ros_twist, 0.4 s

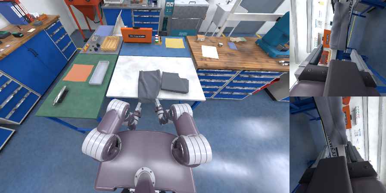R 535 -96 800, 96 27 -2, 2 0 100, 62. L 467 76 803, 97 -25 -4, -4 0 -100, 92. Base. Camera 13 3 1683, 55 3 -84, 5 -100 0

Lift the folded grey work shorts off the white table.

right_twist: {linear: {x: 0.017, y: 0.002, z: -0.001}, angular: {x: 0.00, y: 0.01, z: 0.00}}
right_gripper: {position: 0.065}
left_twist: {linear: {x: 0.000, y: 0.000, z: 0.000}, angular: {x: 0.00, y: 0.00, z: 0.00}}
left_gripper: {position: 0.092}
cmd_vel: {linear: {x: 0.000, y: 0.000}, angular: {z: 0.000}}
